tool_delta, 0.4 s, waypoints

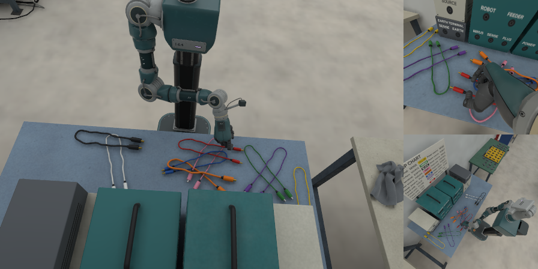R 222 1045 546, 45 89 -6, -14 1 -99, 13, tips 17 27 106, 18 67 107, 6 44 75, -10 40 66, -22 39 59. Base. Camera 1108, 7 87 49, 100 -8 0

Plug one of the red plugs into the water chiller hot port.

R496500528500500500500t500499500i500500500m500500500r500500500l500500500
